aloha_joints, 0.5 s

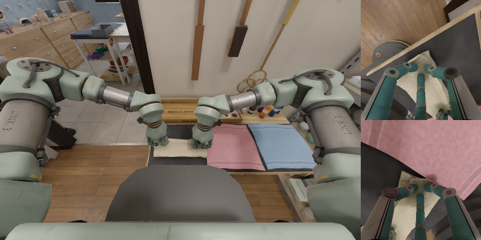R joints 95 27 -111 120 -121 85 69, 395 -94 23, 0 0 -100, -100 0 0, 15, tips 0 -15 146, 14 7 147, -15 7 147. L joints 99 26 -117 118 -115 78 68, 409 101 24, 0 0 -100, 100 0 0, 15, tips 0 15 146, 14 -7 146, -13 -7 146. Torso joints 269. Base. Head 0 49. Camera 103 0 542, 66 0 -75, 0 -100 0
[1.736, 0.461, -2.040, 2.060, -2.013, 1.362, 1.195, 0.10, 0.000, 0.015, 0.146, 0.014, -0.007, 0.146, -0.013, -0.007, 0.146, 1.651, 0.475, -1.931, 2.102, -2.111, 1.489, 1.196, 0.11, 0.000, -0.015, 0.146, 0.014, 0.007, 0.147, -0.015, 0.007, 0.147, 0.269, 0.000, 0.000, 0.000, 0.000, 0.849]

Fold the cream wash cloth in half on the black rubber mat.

[1.736, 0.470, -2.045, 2.046, -2.008, 1.360, 1.174, 0.14, 0.000, 0.021, 0.148, 0.017, -0.008, 0.147, -0.014, -0.007, 0.146, 1.652, 0.486, -1.937, 2.083, -2.106, 1.485, 1.169, 0.14, 0.000, -0.021, 0.147, 0.015, 0.008, 0.147, -0.013, 0.007, 0.146, 0.269, 0.000, 0.000, 0.000, -0.001, 0.849]
